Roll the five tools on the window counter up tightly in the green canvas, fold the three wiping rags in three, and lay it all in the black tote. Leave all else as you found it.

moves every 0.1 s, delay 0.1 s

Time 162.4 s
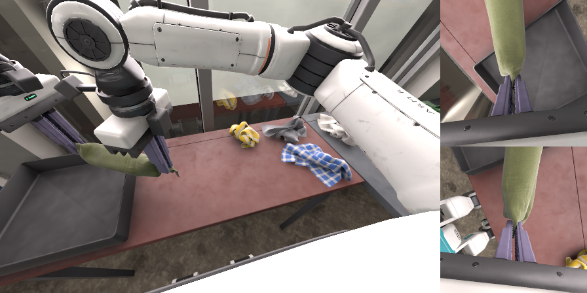C548 R467578297500600499524500597006e540522311 L407577313500600500476500403006e376526246 E486549

R486499493500504501500 L489500500500504500500
L496499500500502500500
hold
hold
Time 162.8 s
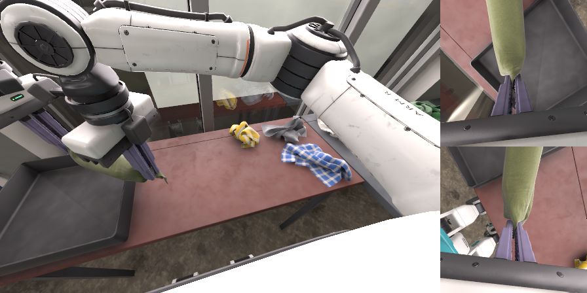C548 R461578294500600499531501595006e534522309 L402577313500600500470500405006e375527245 E486549

hold
hold
hold
hold
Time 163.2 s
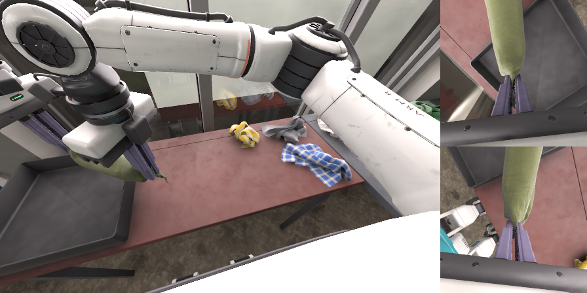C548 R461578294500600499530501595006e534522309 L401577313500600500469500405006e375527245 E486549

hold
hold
B500500502
B500500511
B500500525
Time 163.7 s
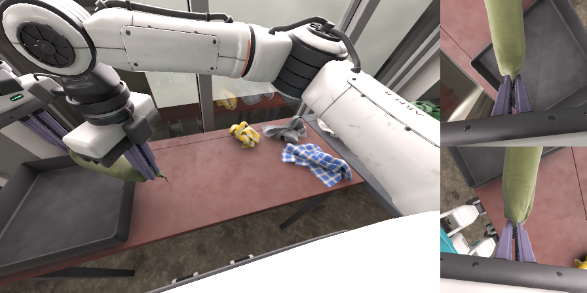C548 R461578294500600499530501595006e534522309 L401577313500600500469500405006e375527245 E486549

R499499499 B500500540
L499499498 B500500552
R499499499 B500500561
R499499499 L500499499 B500500567
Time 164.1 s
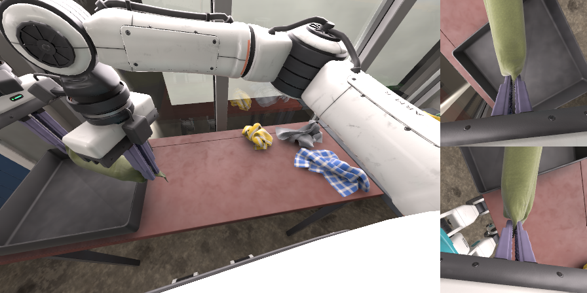C548 R461578294500600499530501595006e534522309 L401577313500600500470500405006e375527244 E486549

B500500571
L500499499 B500500572
B500500571
B500500566
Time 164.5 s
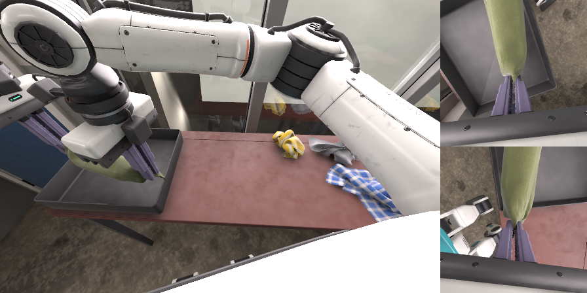C548 R461578294500600499530501595006e534522309 L401577313500600500469500405006e375527244 E486549

B500500559
B500500549
L501499500 B500500538
L502499501 B500500524
